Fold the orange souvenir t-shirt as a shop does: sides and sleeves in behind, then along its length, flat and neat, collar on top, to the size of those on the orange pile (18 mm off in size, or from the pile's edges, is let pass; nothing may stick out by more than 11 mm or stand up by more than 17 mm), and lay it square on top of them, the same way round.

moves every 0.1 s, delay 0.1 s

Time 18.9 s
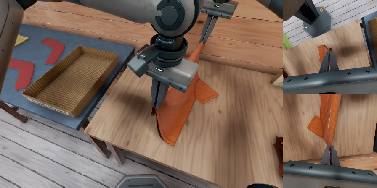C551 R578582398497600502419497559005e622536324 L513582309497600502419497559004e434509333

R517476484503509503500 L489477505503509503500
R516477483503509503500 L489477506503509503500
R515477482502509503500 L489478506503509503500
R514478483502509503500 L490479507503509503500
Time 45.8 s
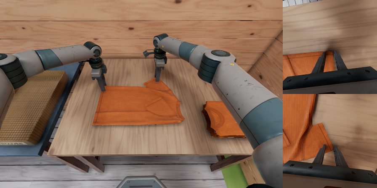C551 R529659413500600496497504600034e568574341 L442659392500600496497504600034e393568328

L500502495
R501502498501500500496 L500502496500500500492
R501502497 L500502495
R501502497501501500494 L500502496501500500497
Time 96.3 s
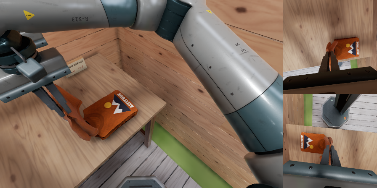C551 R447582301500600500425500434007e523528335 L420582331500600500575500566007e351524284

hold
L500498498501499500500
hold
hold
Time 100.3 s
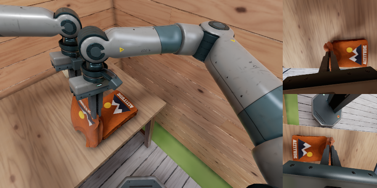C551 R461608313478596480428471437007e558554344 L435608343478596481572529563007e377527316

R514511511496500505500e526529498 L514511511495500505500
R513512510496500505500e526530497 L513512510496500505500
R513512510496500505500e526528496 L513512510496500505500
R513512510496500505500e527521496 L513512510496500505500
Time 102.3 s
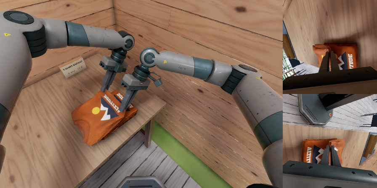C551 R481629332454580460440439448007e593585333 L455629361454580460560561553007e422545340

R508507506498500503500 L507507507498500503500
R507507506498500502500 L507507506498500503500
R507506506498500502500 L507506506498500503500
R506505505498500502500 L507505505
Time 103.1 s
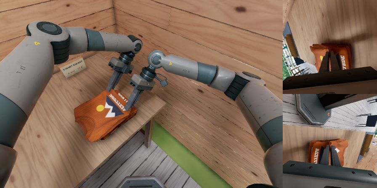C551 R486634336450575456444433451007e596590330 L459634366450575456556567549007e435552341

L501501500
hold
R500499499
hold
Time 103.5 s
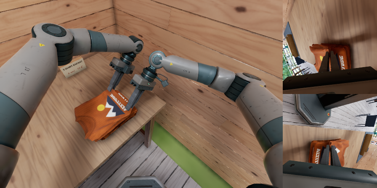C551 R486635337450574456444433451007e597590330 L460635367449574456556567549007e436553341

hold
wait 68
R501500500 L501499500499499500500
R503500501499499501500 L502500501499499501500
R504501502 L503501501499499501500
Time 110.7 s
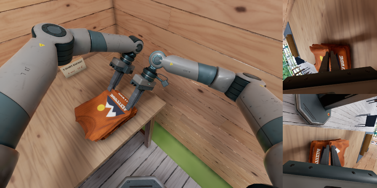C551 R486635337450574456444433451007e597590330 L460635367450574456556567549007e437553341

R505501503499498501500 L503502501500499501500
R505502503 L503502501500498501500
R505502503499498501500 L503502501499498501500
R506503503499498501500 L503503502499498501500
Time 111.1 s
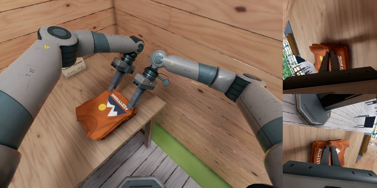C551 R488636338450573454446432451007e597591329 L461636368450573454554568550007e440555341

R506504504 L504503502
R506504504500499501500 L504504502500499501500
R505504503500499501500 L504504502499499501500
R505504503499499501500 L504504502499499501500
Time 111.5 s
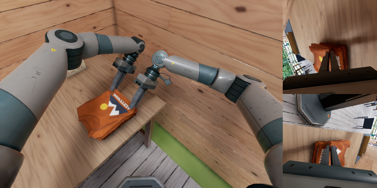C551 R490637340450572452448431450007e598592329 L463637369450572452552569550007e444558341

R504504503 L503504502
R504504503499499500500 L503505502500499501500
R504505503500499500500 L502505501
R503505502500499500500 L502504501
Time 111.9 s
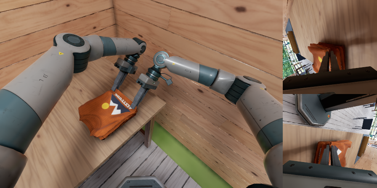C551 R492640342450571451449430450007e598593328 L465640370450571451551570550007e449561341

R503504502 L502504501
R502504501 L502504501
R502504501500500500500 L502504501500500500500
hold
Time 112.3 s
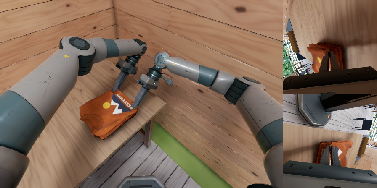C551 R493641343450571450450429450007e598593328 L465641371449571451550571550007e451563341

hold
R501502500
hold
hold
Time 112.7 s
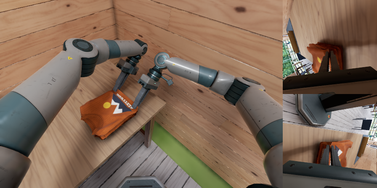C551 R493641343449570450450429451007e598594328 L465641371449570450550571550008e452564340

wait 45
R500500500 L499499499
R499498501501500499507 L498498500500500499510
R499497501 L498497500501500499506
R499497500502500498508 L499497500502500498506
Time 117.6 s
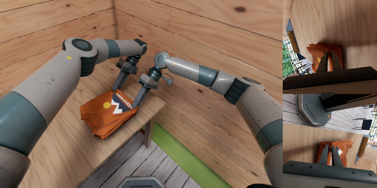C551 R493641343450571451450429450014e597593328 L465641372449571450550571550014e452563340

R499496500 L499496500502500498500
R500495501502500498500 L501496500503500498500
R503497503503500497500 L503497502504500497500
R506498505505500495500 L506498505505500495500
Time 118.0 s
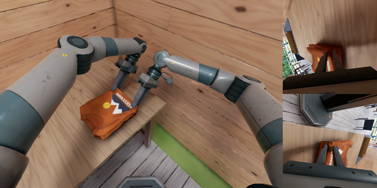C551 R494640344451573452448432449022e597591329 L466640372451573453552568552022e449560341

R508500507506500494500 L507500507505500494500e499493500
R508501508506500494500 L508500508506499494500
R509501509506500494500 L509500509506499494500
R510500511506500494500 L510500510506500494500
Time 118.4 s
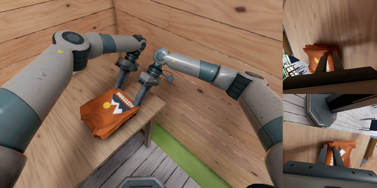C551 R497640347457580458443440444022e598588330 L469640376457580458556560557022e447557341

R511499511507500493500 L511499510507501493500
R511496511508500492500 L510497510508500492500
R509489509508500491500 L508489508508500491500
R506482506509500491500 L505482506509500491500
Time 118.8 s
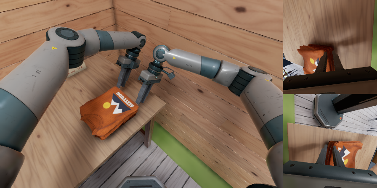C551 R501639351465587466438451439022e598582332 L472639379465587466562549561022e442554341

R502480502508500493500 L503480503507500492500
R500483499506500494500 L500483500506500494500
R499485496504500495500 L498485498505500495500
R498484495504500495500 L496484497505500495500
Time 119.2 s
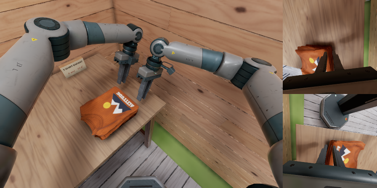C551 R501633352472592473434461435022e597575335 L473633381472592473566539565022e433547341

R497483493505500495500 L494482496505500494500
R495481491506501494500e491480507 L491481494505500494500e472483494
R494481488507501493500 L489481493506501493500
R492481487507501493500 L488480492507501493500
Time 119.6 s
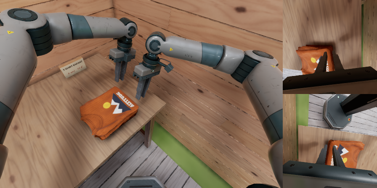C551 R500627349479596480431471434022e595569337 L471627379479596480569529567022e421540339

R491482485506500493500 L487482491506501493500
R489483483506500494500 L485483490506500493500
R488483481506500494500 L482484488505500494500
R486485477505500494500 L479484485505500495500
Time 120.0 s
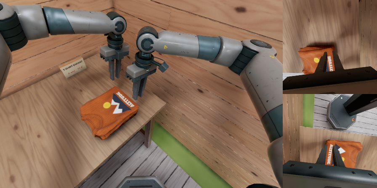C551 R496620343487598488429483432022e589562340 L465620376487599488571517568022e407535334

R483485475504500495500 L476485482504500495500
R481487473504500495500 L474486480504500495500e458492479
R479488471504500495500 L472488480504500495500e458493477
R479490471504500495500 L472490479504501496500e460495476
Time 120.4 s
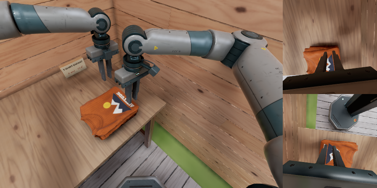C551 R490616334494600494428491431022e578557342 L456616370494600494572509569022e391532327

R480491472504501496500 L473491480503500496500e464498477
R481493473504501497500 L475493480503500496500
R483494476503500497500 L477494482503500497500
R486495479502500498500 L481495484502501498500
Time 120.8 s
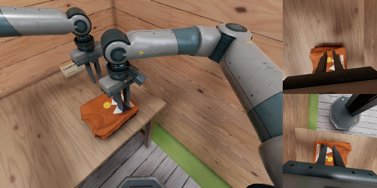C551 R482613325499600499427498432022e566552344 L446613363499600499572502569022e377531318

R492497486501500499500 L488496490501500499500
R497498493 L496498495
L501499498500500500500
L502499499
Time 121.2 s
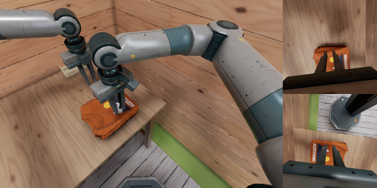C551 R480613322500600500427500432022e562551344 L443612361500600500573500569022e374531315

hold
R500500498500500500509 L499500499500500500507
R500505494 L496505499
R500511490500500500519 L493510499500500500513
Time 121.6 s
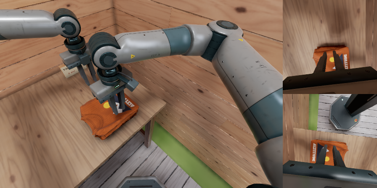C551 R480613321500600500427500432031e561552344 L443613361500600500573500568029e373532314

R500516486 L489515499
R499518484500500500515 L487518500500500500513
R499521483 L486521500
R499522483500500500517 L486522499500500500514e495511497
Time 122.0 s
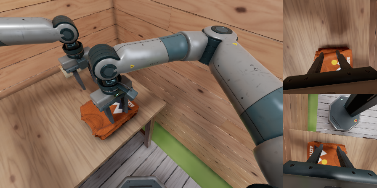C551 R479621315500600500427500432071e559556344 L437621361500600500573500568064e370536312

R499524483 L487523499
R499524485500500500518 L488524499500500500515
R499524487 L490524499
R499524491500500500503 L492523499501500500503
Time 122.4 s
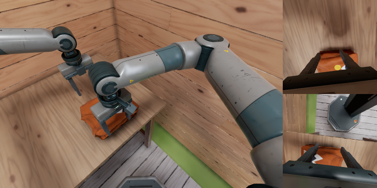C551 R479629311500600500427500432093e557563343 L433629361500600500573500568081e368540311

R500523495 L496523499
R501522497 L499521499
R501519499 L501520498
R500518499 L502517498
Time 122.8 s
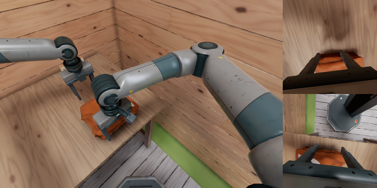C551 R478637310500600500427500431096e556568342 L432637361500600500573500568084e368545311

R500516500 L502515498
R500513500 L502513498e504505504
R500511501 L503511498
R499509501 L503508498
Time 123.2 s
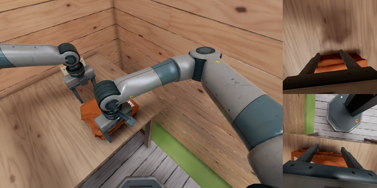C551 R478642310500600500427500431096e556572342 L433642361500600500573500568084e368547312

R499505501 L503505497
R498501501 L504501496
R498499502 L504499495
R498498502 L504498495
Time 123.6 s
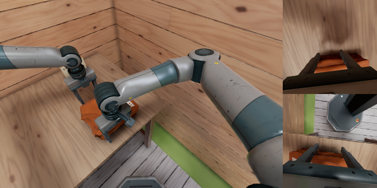C551 R477644311500600500427500432096e556572342 L433644360500600500573500568084e369547312

R498497502 L504497495
R498497501 L505496495
R499497501 L505496496
R499497502 L504497496
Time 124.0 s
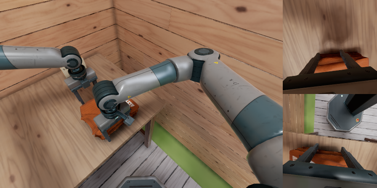C551 R476643312500600500427500431096e555572342 L435643358500600500573499568084e369547312

R499498502 L504498496
R498499502 L504499495
R498499501 L504499495
R498499501 L504499495
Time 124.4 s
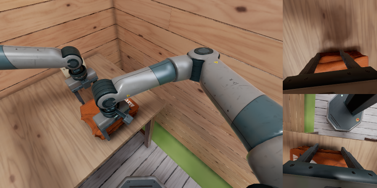C551 R475643313500600500427500432096e555572342 L436643357500600500573500569084e369547312

R499499502 L504499495
R499499502 L505499495
R499499502 L505499495
R498499501 L504499496
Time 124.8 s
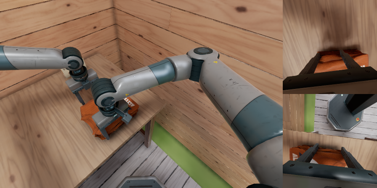C551 R475643314500600500427500431096e554571342 L437643356500600500573500568084e369547313

L503499497
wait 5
L502499499
hold
hold
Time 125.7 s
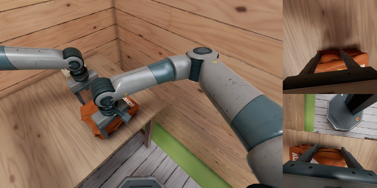C551 R474643314500600500427500431096e554571342 L438643355500600500573500568084e370547313

L502499499
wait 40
R502499499 L500499500
R503499497 L499499501
R504499496 L497499503
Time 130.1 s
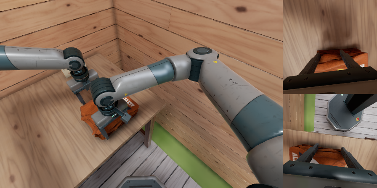C551 R474643314500600500427500431096e554571342 L438643355500600500573500568084e370547313

R505499495 L496498504
R505499495 L495498504
R505498494500500500490 L495497505500500501490
R505496494500500500490 L496496505500500501490
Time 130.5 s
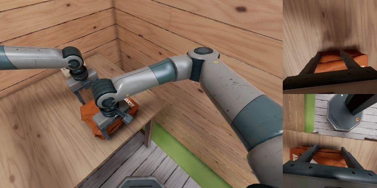C551 R476643313500600500427500431096e555571342 L436643357500600500573500568084e369547313

R506494494500500500469 L496494504500500500474
R506491495 L496491504
R505489494500500500468 L495488503500500500489
R504487495 L496486503
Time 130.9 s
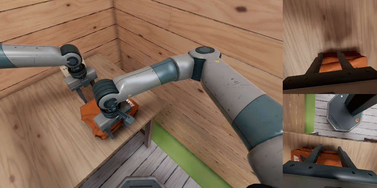C551 R477640311500600500427500431051e556570342 L434641359500600500573500568048e368546312

R504486496500500500491 L497485503500500500493
R504486496 L498486502
R504488496 L498488501
L499492500
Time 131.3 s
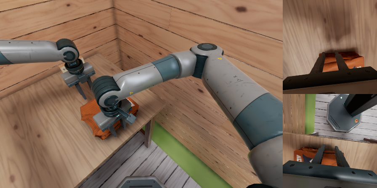C551 R479635309500600500427500431040e556567343 L433635360500600500573500568040e368544311

R501496499
hold
R501499499
hold
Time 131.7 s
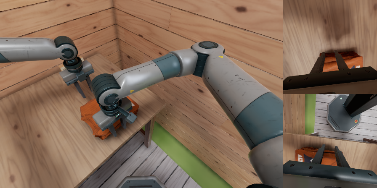C551 R479635309500600500427500431040e556566343 L432635360500600500573500568040e367544311

R501500498
R499502497 L499501497
R496505495500500500497 L498505495500500500497e500500500
R493508494 L495508493
R491510492500500500497 L494509492
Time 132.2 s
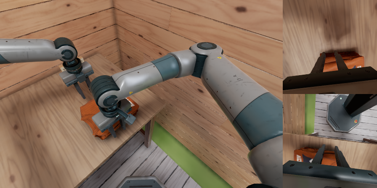C551 R477637308500600500427500431036e554568342 L431637359500600500573500568037e367544310

R490511491 L493511490
R490512491 L493512489
R490512491 L494512489
R491512491 L494511490500500501497
